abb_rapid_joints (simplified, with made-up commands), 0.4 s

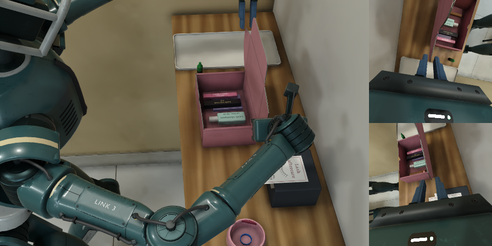R joints 92 40 -84 73 -55 69 -54, 578 -122 165, 9 71 -70, 99 -13 -1, 24. L joints 102 21 -85 32 -71 102 -81, 621 213 202, -4 -35 -93, -99 12 -1, 16. Torso joints 346. Base. Camera 239 -797 1007, 13 65 -75, 98 -20 0
T_ROB_R: MoveAbsJ [92.3,40.4,-84.3,73.3,-54.5,68.6,-54.2], v10, fine, tool0;
T_ROB_R: g_MoveTo 24.4;
T_ROB_L: MoveAbsJ [101.9,21.4,-84.9,32.4,-70.7,101.6,-81.0], v10, fine, tool0;
T_ROB_L: g_MoveTo 15.8;
Set_torso [345.6];
Set_base [0.0,0.0,0.0];

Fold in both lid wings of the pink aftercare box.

T_ROB_R: MoveAbsJ [90.0,37.7,-84.9,73.0,-56.0,65.1,-53.8], v100, fine, tool0;
T_ROB_R: g_MoveTo 19.4;
T_ROB_L: MoveAbsJ [98.9,23.0,-84.8,37.7,-70.9,98.0,-78.7], v80, fine, tool0;
T_ROB_L: g_MoveTo 12.8;
